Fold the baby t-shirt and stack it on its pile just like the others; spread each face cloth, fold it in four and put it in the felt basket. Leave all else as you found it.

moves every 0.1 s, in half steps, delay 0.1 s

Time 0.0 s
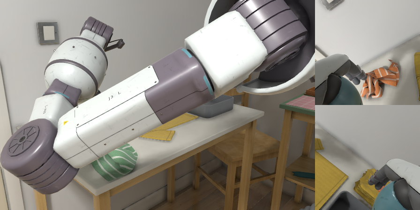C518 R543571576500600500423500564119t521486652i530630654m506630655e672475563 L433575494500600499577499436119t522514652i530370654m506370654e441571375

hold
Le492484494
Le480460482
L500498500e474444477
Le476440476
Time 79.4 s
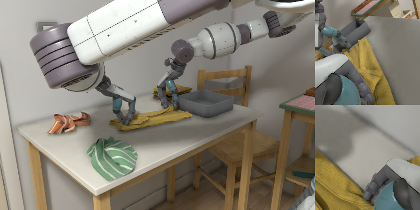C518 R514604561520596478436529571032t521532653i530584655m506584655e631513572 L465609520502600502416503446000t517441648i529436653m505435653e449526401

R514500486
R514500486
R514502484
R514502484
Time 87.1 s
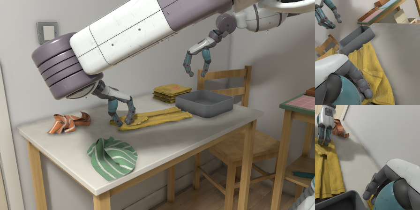C518 R544570577500600500402500520032t521532653i530584655m506584655e679485563 L464609519512599508417514445013t522457651i530424654m506421654e450531399

Lt499506502
Lt499506502i500497501
L500508500t499504501i501500500
Lt500499500i500503499m500501500
L502508500t500496499i500506498m500502499
hold
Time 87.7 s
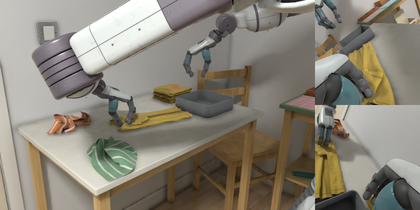C518 R544570577500600500402500520032t521532653i530584655m506584655e679485563 L464609519512599508417514445014t522457652i530424654m506422654e450531399

Lt500491497i500506498m500503499
Lt501489497i500507498m501504499
L502506502t502483494i500511496m501506498
Lt502485494i499511496m500506498
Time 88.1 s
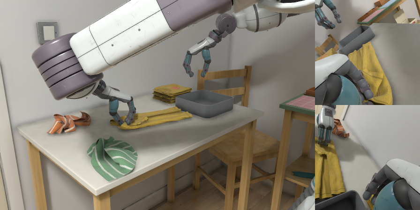C518 R544570577500600500402500520032t521532653i530584655m506584655e679485563 L464609520512599508417514446001t522449649i530429652m506425652e451531399

L500506500t501487495i499510497m500505499
Lt501489496i499509497
L500508500t501491497i500508498m500503500
Lt501494498i500506498m500502500
Lt501495499i500506499
L500508500t501495499i500505499m500501500
Lt501490497i500509498m500503500
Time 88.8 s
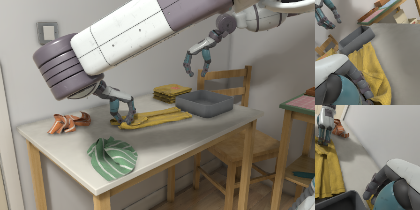C518 R544570577500600500402500520032t521532653i530584655m506584655e679485563 L465609520512599508417514446000t522449650i530430653m506428652e451531399

L500508502i500509497
Lt502484494i500512496m500505499
L502508500
L502508500t502480492i499514494m500506498
Li499515494
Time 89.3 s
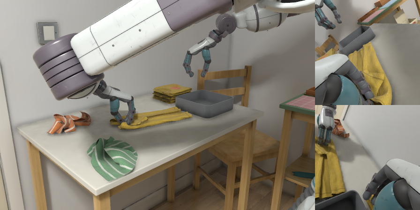C518 R544570577500600500402500520032t521532653i530584655m506584655e679485563 L465609520512599508417514446000t523449651i530431653m506430653e451531399

L502508502t503473488i499520492m501508497
Lt503471487i499521491
Lt503470486i499522490m501509496
L500506500
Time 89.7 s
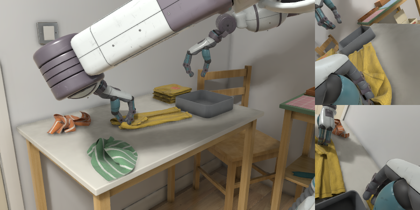C518 R544570577500600500402500520032t521532653i530584655m506584655e679485563 L465609520512599508417514446000t523449651i530431654m506432652e451531400

Lt503469485i499523490m500509496
L500508498
L500508498t503471486i492519491
Li490515493m501509496
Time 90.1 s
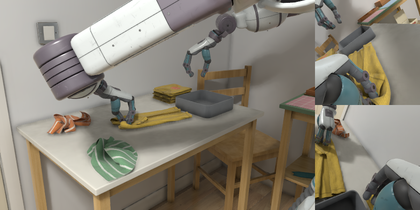C518 R544570577500600500402500520032t521532653i530584655m506584655e679485563 L466609520512599508417514445000t521446650i537435653m505432653e451531399

Li492518492m501510496
Lt509472487i499521490
hold
Li503522490
